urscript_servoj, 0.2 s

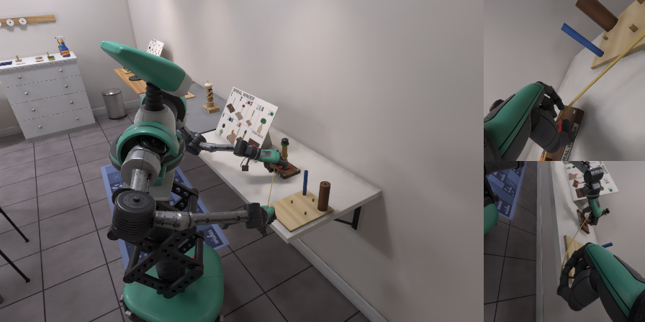R joints 64 93 -76 113 129 -44 -94, 418 -309 57, 30 7 -95, 9 99 11, 0, tips 18 40 107, 19 53 109, 7 45 63, -10 43 56, -22 42 51. L joints 24 25 -41 115 -16 -65 30, 545 90 41, 46 21 -86, -87 31 -39, 9, tips 17 -30 107, 17 -65 108, 7 -43 69, -10 -41 63, -22 -39 57. Torso joints 231. Base. Camera 299 -1115 840, 5 85 -52, 100 -8 -4
servoj([1.1141, 1.6208, -1.3249, 1.9730, 2.2539, -0.7761, -1.6463]) # right
rq_move(255) # right
set_thumb([0.018, 0.040, 0.107]) # right
set_index([0.019, 0.053, 0.109]) # right
set_middle([0.007, 0.045, 0.063]) # right
set_ring([-0.010, 0.043, 0.056]) # right
set_little([-0.022, 0.042, 0.051]) # right
servoj([0.4157, 0.4345, -0.7112, 2.0114, -0.2804, -1.1340, 0.5177]) # left
rq_move(230) # left
set_thumb([0.017, -0.030, 0.107]) # left
set_index([0.017, -0.065, 0.108]) # left
set_middle([0.007, -0.043, 0.069]) # left
set_ring([-0.010, -0.041, 0.063]) # left
set_little([-0.022, -0.039, 0.057]) # left
set_torso([0.231])
set_base([0.000, 0.000, 0.0000])

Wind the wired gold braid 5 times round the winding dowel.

servoj([1.1142, 1.6210, -1.3246, 1.9735, 2.2524, -0.7762, -1.6451]) # right
set_thumb([0.019, 0.052, 0.099]) # right
set_index([0.021, 0.041, 0.101]) # right
set_little([-0.021, 0.041, 0.052]) # right
rq_move(225) # left
set_thumb([0.017, -0.028, 0.106]) # left
set_index([0.017, -0.066, 0.108]) # left
set_middle([0.006, -0.043, 0.075]) # left
set_ring([-0.010, -0.041, 0.065]) # left
set_little([-0.021, -0.039, 0.059]) # left
